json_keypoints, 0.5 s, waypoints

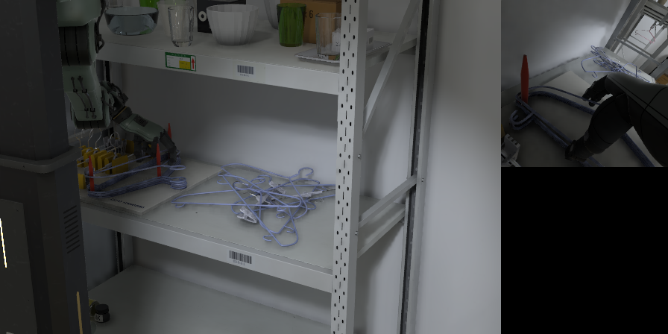R 725 218 58, 20 -4 -98, 13 -99 6, 95, tips 19 -2 149, 30 113 150, 8 111 150, -13 51 68. Base. Camera -1274 -1101 901, 84 41 -35, 44 -90 -1
{"arm": {"points": [700.8, 222.4, 175.6, 717.8, 275.2, 54.6, 732.3, 161.1, 61.8], "thumb": [18.7, -2.3, 149.0], "index": [30.4, 113.2, 150.2], "middle": [8.3, 111.0, 149.9], "ring": [-13.4, 51.3, 67.6]}, "base": [0.0, 0.0, 0.000]}

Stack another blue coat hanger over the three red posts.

{"arm": {"points": [701.0, 222.2, 168.1, 719.4, 268.0, 47.8, 732.1, 168.7, 53.8], "thumb": [19.0, 8.3, 150.5], "index": [30.0, 107.3, 150.7], "middle": [8.2, 106.5, 149.9], "ring": [-13.3, 50.5, 68.1]}}
